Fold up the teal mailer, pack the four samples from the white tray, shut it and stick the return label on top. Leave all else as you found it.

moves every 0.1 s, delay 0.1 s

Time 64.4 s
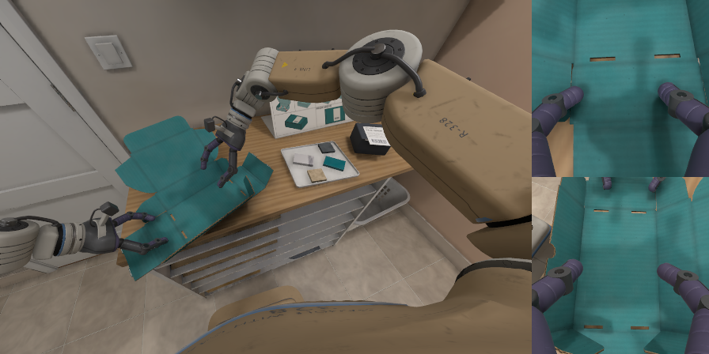C549 R463590327451574455433500574070t500457646i500543647e541523314 L428610300549574545567500426070t500543646i500457647e364553223

R482530479 L510501500
R486529483 L510501501500499500500
R492526489 L507501500
R497524494 L503502500
R499523497500500500500 L501503499
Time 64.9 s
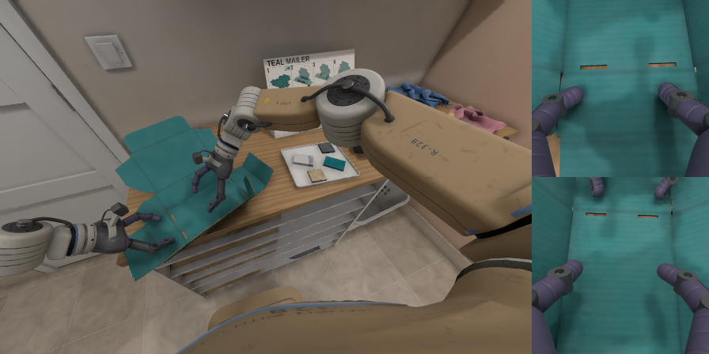C549 R456605320451574455433500574070t500457646i500543647e536533313 L431612301549574545568500427069t500543646i500457646e365555225

R500521497 L501504499
R500517498 L501506499
R501512499 L501508499
R502507500501502500500 L500508500499502501500
R502507500501503499500 L498508503499504501500i500499501
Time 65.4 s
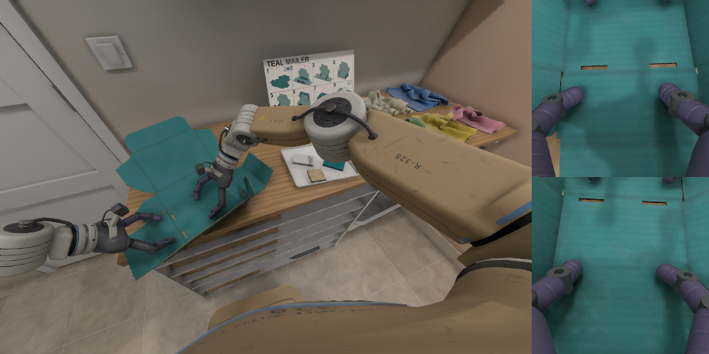C549 R455612321450574455433500574069t500457646i500542646e533539312 L431612302550573546567500426070t500544646i500458646e365555226

R501507502500505499500 L496508506499506501500
R501507503500508499500i500502500 L494508509499507501500
R501507504500510499500t500501500 L493507512499509501500t500495500i500495501
R501507505501511499500 L493507514499510502500i500492502
R501507505501512499500t500503500i500504501 L492507516499510502500t500492500i500488502
